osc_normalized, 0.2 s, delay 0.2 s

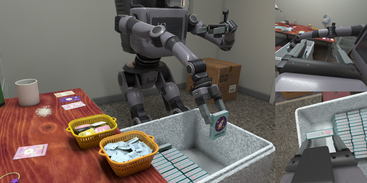R 730 -188 692, 58 3 -81, 4 -100 -1, 73. L 385 74 981, 13 -99 -7, -99 -12 -4, 94. Camera 1220 -797 1051, -82 46 -33, 48 88 1

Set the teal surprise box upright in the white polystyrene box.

[0.003, -0.001, -0.142, 0.000, 0.000, 0.000, -0.44, 0.000, 0.000, -0.139, 0.000, 0.000, 0.000, -1.00]
